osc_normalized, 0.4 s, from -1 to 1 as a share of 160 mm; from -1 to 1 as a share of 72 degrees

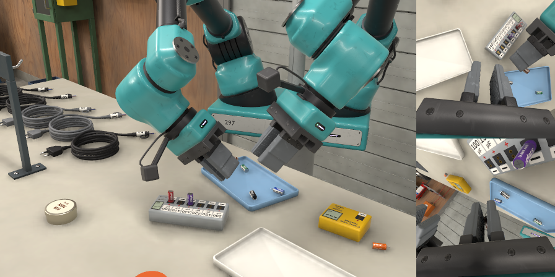R 726 10 82, -12 70 -70, -42 -67 -61, 9. L 769 92 137, 31 -55 -78, -81 -58 8, 18. Camera 1389 225 435, -86 -32 -39, -35 94 -1

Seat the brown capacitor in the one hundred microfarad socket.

[0.194, -0.065, 0.000, 0.074, 0.489, -0.312, 1.00, 0.001, -0.160, 0.000, 0.000, 0.000, 0.000, 0.61]
